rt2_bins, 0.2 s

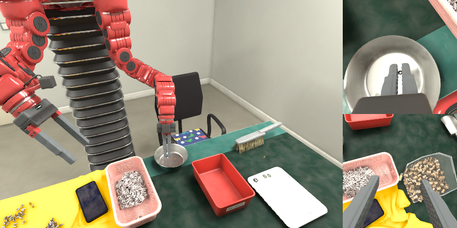R 708 -39 343, 31 51 -80, 92 -39 11, 62. L 526 247 56, 46 -20 -86, -40 -92 -1, 5. Camera 1141 55 668, -80 29 -53, 36 93 -4

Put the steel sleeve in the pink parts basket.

0 126 156 108 174 115 137 95 132 122 157 127 127 126 239
